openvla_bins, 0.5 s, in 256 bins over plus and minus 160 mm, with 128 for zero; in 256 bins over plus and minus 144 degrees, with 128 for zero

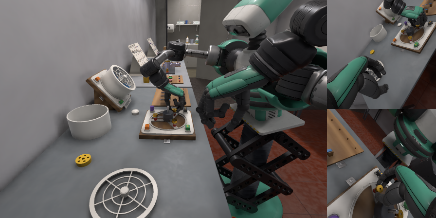R 50 0 756, 2 91 42, 97 -12 22, 18, tips 15 30 125, 24 64 125, 6 62 126, -10 40 66, -21 39 59. L 127 31 364, 2 90 44, 87 20 -44, 24, tips 15 -27 124, 24 -67 125, 6 -66 125, -10 -41 66, -21 -39 60. Camera 1237, -1 -90 -43

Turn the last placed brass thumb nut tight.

128 128 128 128 147 137 0 130 147 121 126 120 125 128 120 123 128 128 125 129 128 125 128 128 128 128 128 128 65 128 128 128 128 128 128 128 128 128 128 128 128 128 128 128
